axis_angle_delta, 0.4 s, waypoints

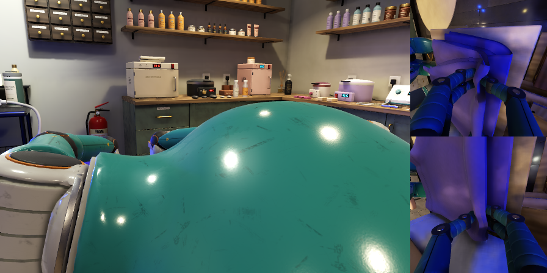R 567 -86 680, -55 -1 -84, 84 1 -55, 3, tips 0 -10 144, 12 10 145, -12 10 145. L 562 93 679, -55 -1 -84, 84 2 -55, 2, tips 0 9 143, 12 -11 146, -12 -10 145. Base. Camera -178 204 1102, 86 -45 -22, -46 -89 1

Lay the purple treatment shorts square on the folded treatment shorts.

right position: 1.1 0.0 -0.2; rotation: -0.16 -0.78 0.61 0.8; gripper: 0.0; thumb: 0.0 1.9 -1.0; index: 0.0 -1.5 -0.7; middle: 0.0 -1.4 -0.6
left position: 1.0 0.0 -0.1; rotation: -0.23 -0.97 -0.01 0.6; gripper: 0.0; thumb: 0.0 -1.7 -0.9; index: 0.0 1.6 -0.7; middle: 0.0 1.4 -0.7
base: 0.0 0.0 0.0
